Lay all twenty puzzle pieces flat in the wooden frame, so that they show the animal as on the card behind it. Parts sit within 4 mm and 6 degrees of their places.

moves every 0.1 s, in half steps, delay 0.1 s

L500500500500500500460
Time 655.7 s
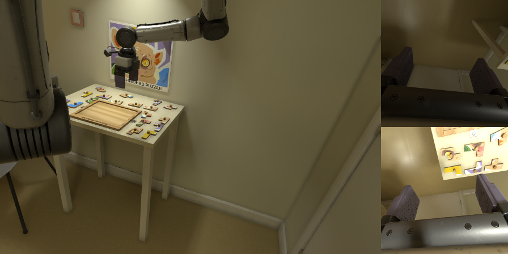C529 R443587476500600500528500596094e521516476 L405587390500600500528500596094e446548319

L500496490500502500460
L500490473498504498460
L500480447497508495500
L500470420497512493460
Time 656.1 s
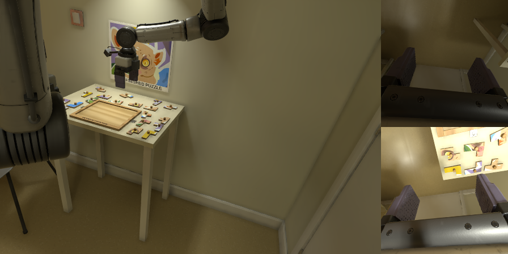C529 R443587476500600500528500596094e522516476 L406585384502600499531500595078e447549315

L501464406498516491460
L502464402496516491460
L500464403496516491462e478504417
L500464403496516491500e430486385
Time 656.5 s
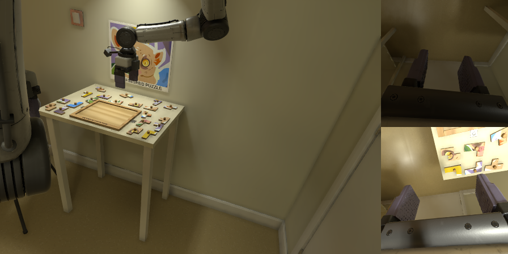C529 R443587476500600500528500596094e522516476 L406577363507600497542500591042e445551298

L498464401494516490500e403468369
L499466399494516490500e412456375
L502466402494516490500e436454387
L502466402494516490500e450450394
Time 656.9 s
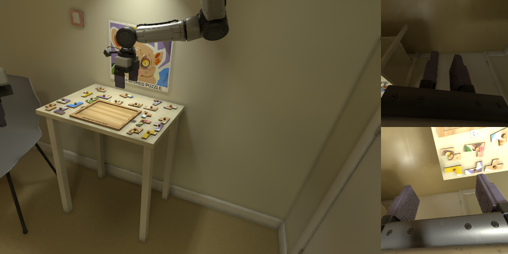C529 R443587476500600500528500596094e522516476 L406569342512599492553500585022e428543271

L500468402494516490500e450438394
L498468401494514492500e447422391
L498468401494514492500e448408394
L498468401494516490500e454398397
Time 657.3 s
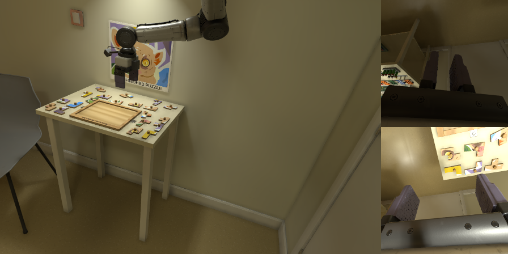C529 R443587476500600500528500596094e522516476 L406562321516598486563501578022e417527248

L500470402494516490500e467396404
L500472402494514492500e491408414
L500472402494514492500
L500474402494516492500
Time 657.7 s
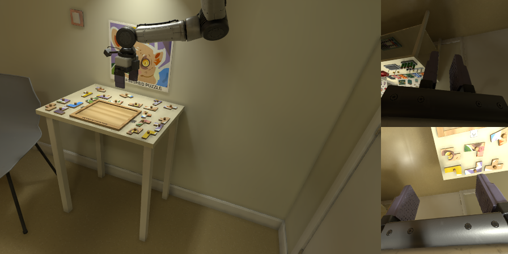C529 R443587476500600500528500596094e522516476 L406555299520596480571500570022e415507229

L498476401493516494500
L498476401493516494500
L498478401493516494500
L500480403493516494500
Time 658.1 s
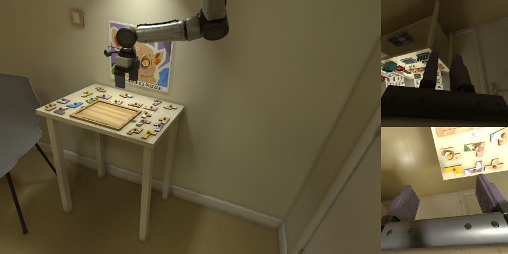C529 R443587476500600500528500596094e522516476 L406550278521594472579500561022e422489215

L499486422493512494500
L499492449495508497500
L500496475
hold
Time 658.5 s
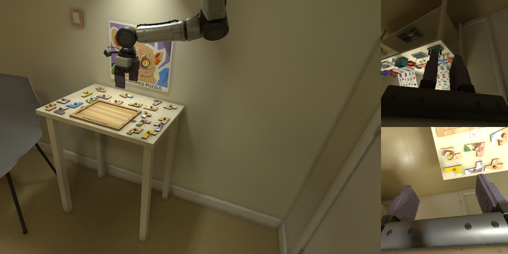C529 R443587476500600500528500596094e522516476 L406548265522592468583500555022e426478209

hold
hold
B500499498
B500498493
L500502500 B500496486
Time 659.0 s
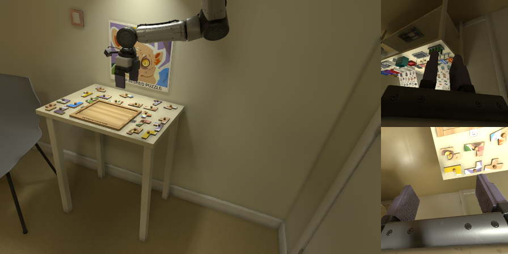C529 R445587476500600500529500596094e523516476 L405548266521592467584500555022e425478210

B500493479
B500490471
B501488465
B501485458
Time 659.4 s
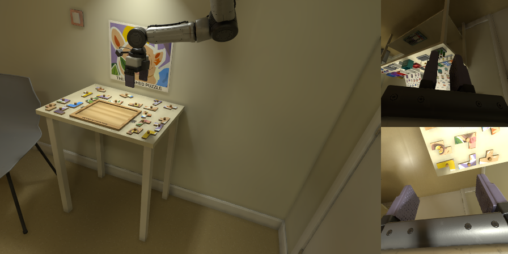C529 R457587484500600500537500593094e534516477 L400548277519592466588500548022e415478220

B501483452
B503480447
B504478442
B505476436
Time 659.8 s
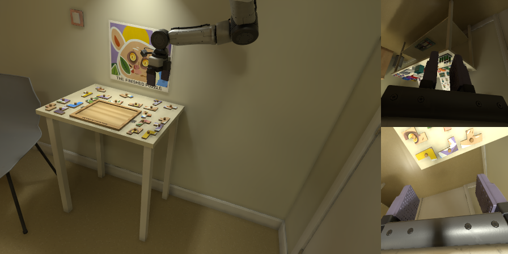C529 R480587496500600500551500586094e556516476 L392548301513592463594500533022e398478242

B507474431
B508472428
B510471425
B514470422
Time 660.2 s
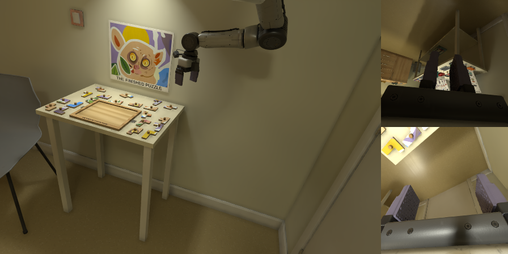C529 R514587507500600500569500573094e584516472 L386548336505592461599500512022e378478277

B516469419
B518469417
B520470417
B522471417
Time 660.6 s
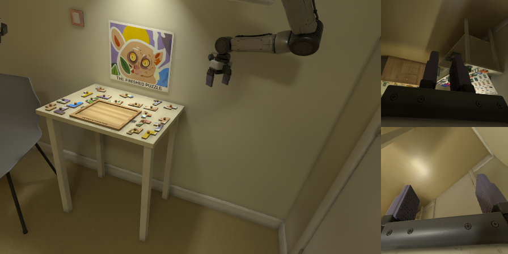C529 R552587514500600500585500553094e610516462 L385548380495592461599500487022e363478325

B524473416
B525475416
B526477418
B527480421
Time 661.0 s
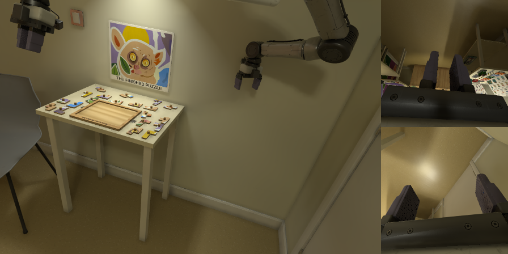C529 R587587512500600500595500530094e631516447 L391548425485592464593500462022e356478377

B526482424
B525484426
B525487429
B524490434
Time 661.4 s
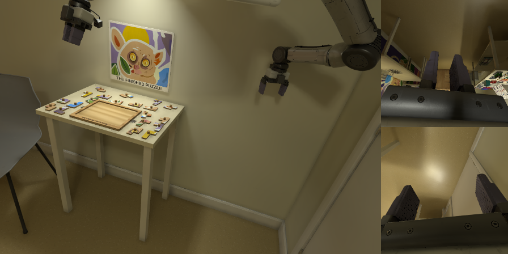C529 R614587504500600500600500508094e642516431 L404548463478592468582500442022e359478424

B521492439
B519494444
B517495450
B515496456
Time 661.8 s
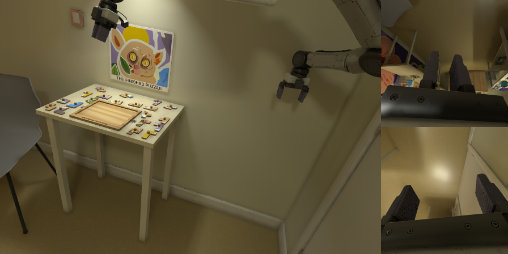C529 R630587493500600500600500491094e645516417 L416548489472592472571500429022e365478458

B513498461
B510499468
B508499475
B506499482
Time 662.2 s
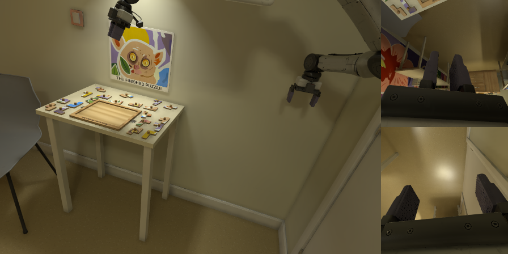C529 R638587486500600500598500481094e645516408 L424548503470592475563500422022e371478478

B504499489
hold
hold
hold
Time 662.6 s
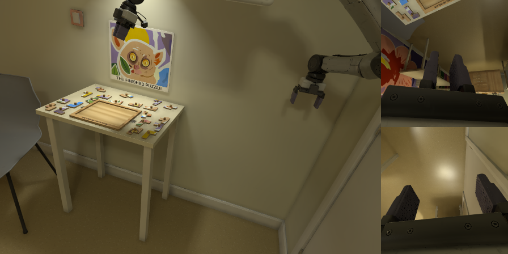C529 R639587484500600500598500479094e645516406 L426548506469592476561500421022e372478481

R500502500 L500504500
R500510500e500510500 L500512500e500512500
R500522500e500524500 L500522500e500524500
R500534500e500534500 L500532500e500534500
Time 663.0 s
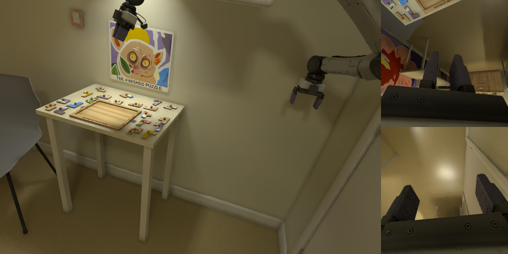C529 R639589484500600500598500479094e645519406 L426551506469592476562500421022e372481481

R500542500e500540500 L500540500e500540500
R500550500e498546502 L500550500e502546500
R500552500e496546501 L500552500e502548502
R500544500e498542500 L500544500e502542500
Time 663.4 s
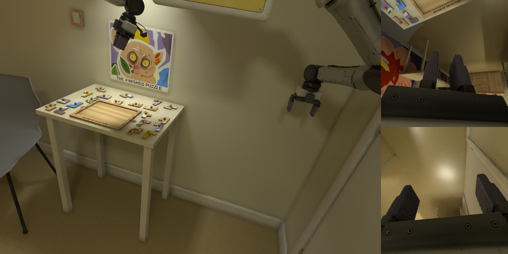C529 R639600484500600500598500479094e644529407 L426561506469592476561500421022e373490481

R500536500e500538498 L500538500e500538500
R500538500e502538498 L500538500e500538500
R500542500e500540500 L500540500e500542500
R500540500e500540500 L500538500e500540500
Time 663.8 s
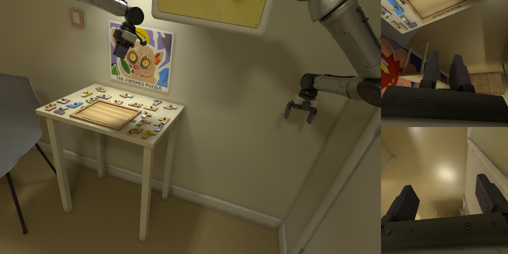C529 R639609484500600500598500479094e644537407 L426570506469592476561500421022e372499481

R500538500e500540500 L500540500e500540500
R502538500e500540498 L500538500e500540500
R500540500e500540500 L500540500e500540500
R500540500e500540500 L500540500e500540500
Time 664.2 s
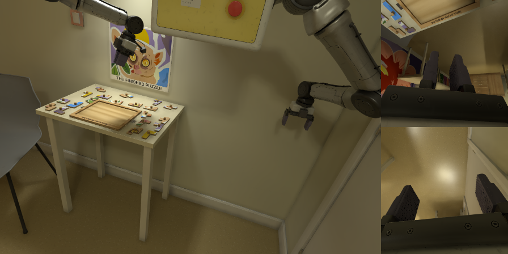C529 R639617484500600500598500479094e644546407 L426579506469592476562500421022e372508481

R500540500e500540500 L500540500e500542500
R500540500e500540500 L500540500e500540500
R500538500e502538500 L500538500e500538502
R500540500e500540500 L500540500e500540500
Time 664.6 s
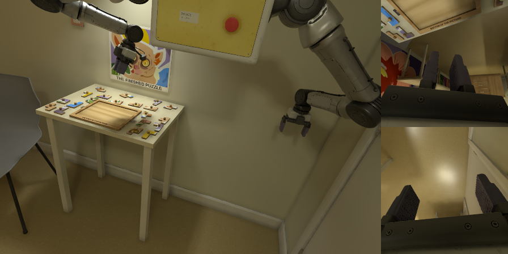C529 R639626484500600500598500479094e645555407 L426588506469592476561500421022e372516481

R500540500e500540500 L500540500e500542500
R500542500e500540500 L500542500e500542500
R500536500e502538498 L500536500e500538500
R500528500e505536497 L500528500e498534500
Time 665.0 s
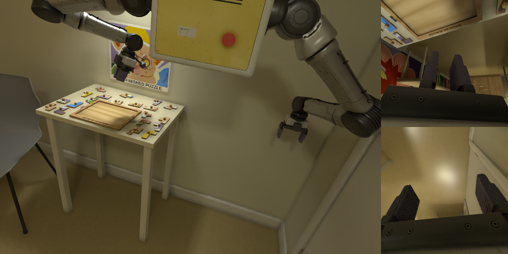C529 R639635484500600500598500479094e645564407 L426596506469592476561500421022e372525481

R500516500e503522497 L500516500
hold
hold
hold
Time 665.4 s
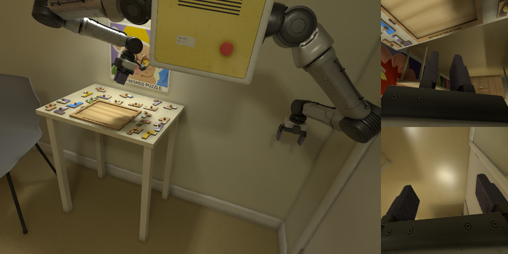C529 R639636484500600500598500479094e645566406 L426598506469592476561500421022e372528481

hold
L490506516502510498500
L477514536503524495500
L459526560505540489500
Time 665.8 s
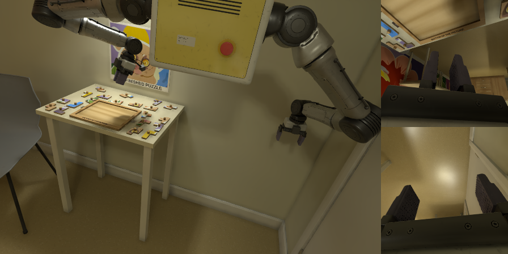C529 R639636484500600500598500479094e645566406 L424600509469593480555500416022e372527481

L447540580507552485500
L443550589508558483500
L442556591506560481500
L442562591504560481500
